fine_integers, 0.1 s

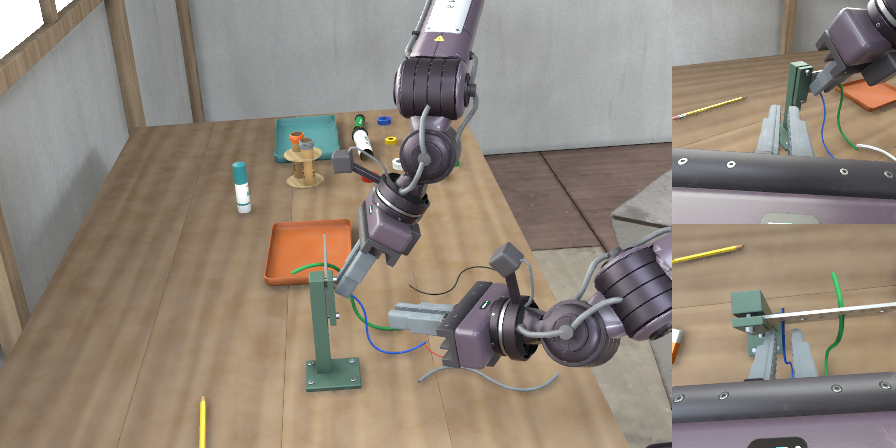R 655 -260 121, 45 -31 -84, -56 -83 0, 14. L 667 -126 140, 40 -90 -17, -92 -40 0, 7. Camera 1176 525 674, -49 -75 -44, -82 57 -6
65515,-26050,12064,27358,-8429,8108,1428,66736,-12637,13982,16586,-10843,13940,704

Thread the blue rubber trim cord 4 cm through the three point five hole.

65425,-26088,12068,27355,-8424,8122,1421,66726,-12631,13988,16592,-10846,13954,852
